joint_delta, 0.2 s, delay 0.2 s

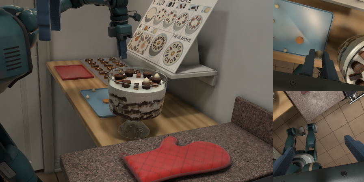R joints 159 61 -110 111 -43 116 -125, 280 -281 394, 0 1 -100, 0 -100 -1, 110. L joints 123 42 -107 103 -74 89 -102, 462 189 236, 13 5 -99, 34 -94 0, 17. Torso joints 399. Camera 390 -877 487, 12 93 -35, 99 -10 7

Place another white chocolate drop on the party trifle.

R500500500499500500500500 L492347539394537514551498
